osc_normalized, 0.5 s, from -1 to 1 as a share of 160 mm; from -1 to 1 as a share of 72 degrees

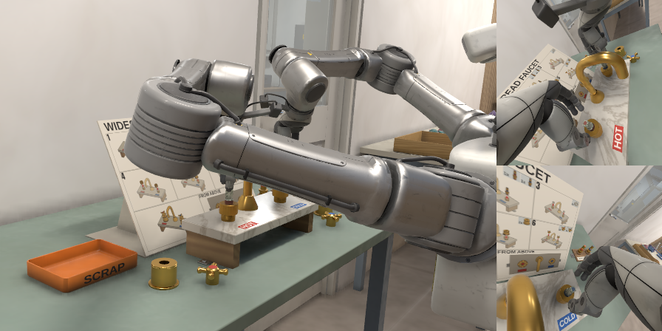R 557 -96 162, 0 0 -100, 68 -73 0, 46, tips 13 20 134, 26 82 135, 7 82 135, -11 43 71. L 557 108 161, 0 0 -100, -68 74 0, 45, tips 14 -20 134, 25 -81 135, 7 -82 136, -11 -43 71. Base. Camera -112 996 428, 56 -80 -21, -81 -58 5

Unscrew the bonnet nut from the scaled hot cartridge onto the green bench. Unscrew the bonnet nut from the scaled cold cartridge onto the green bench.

[0.002, 0.001, -0.301, 0.000, 0.000, -0.004, 0.42, 0.011, 0.042, 0.000, 0.000, -0.049, 0.000, -0.003, -0.043, 0.000, 0.000, 0.000, 0.000, 0.001, -0.003, -0.295, 0.004, 0.002, -0.004, 0.43, 0.008, -0.029, 0.000, 0.000, 0.045, 0.000, 0.000, 0.055, 0.000, 0.000, 0.000, 0.000, 0.000, 0.000, 0.000]
